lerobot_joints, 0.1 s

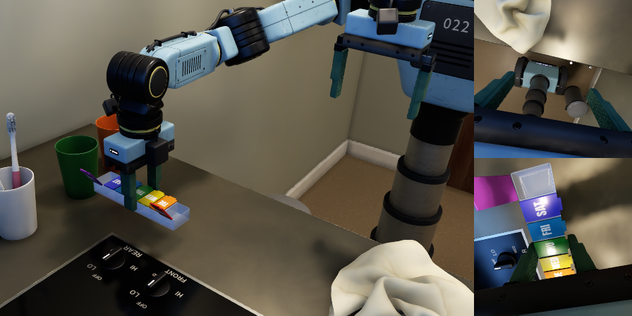R joints 74 24 -57 38 60 -92 98, 617 -330 955, 1 0 -100, -100 -1 -1, 45. L joints 105 7 -87 84 -75 96 -102, 420 -37 1152, 0 0 -100, 0 -100 0, 110. Torso joints 336. Camera 1099 154 1412, -74 -46 -49, -56 83 6
{"right_j1.pos": 73.5, "right_j2.pos": 24.0, "right_j3.pos": -57.4, "right_j4.pos": 37.5, "right_j5.pos": 60.4, "right_j6.pos": -92.5, "right_j7.pos": 97.8, "right_grip.pos": 41, "left_j1.pos": 105.1, "left_j2.pos": 6.5, "left_j3.pos": -87.0, "left_j4.pos": 83.6, "left_j5.pos": -75.5, "left_j6.pos": 96.3, "left_j7.pos": -101.8, "left_grip.pos": 100, "t1.pos": 335.6}

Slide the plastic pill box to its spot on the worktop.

{"right_j1.pos": 72.2, "right_j2.pos": 26.9, "right_j3.pos": -59.1, "right_j4.pos": 45.6, "right_j5.pos": 62.7, "right_j6.pos": -93.7, "right_j7.pos": 102.8, "right_grip.pos": 38, "left_j1.pos": 105.2, "left_j2.pos": 6.5, "left_j3.pos": -87.0, "left_j4.pos": 83.6, "left_j5.pos": -75.4, "left_j6.pos": 96.3, "left_j7.pos": -101.7, "left_grip.pos": 100, "t1.pos": 335.1}
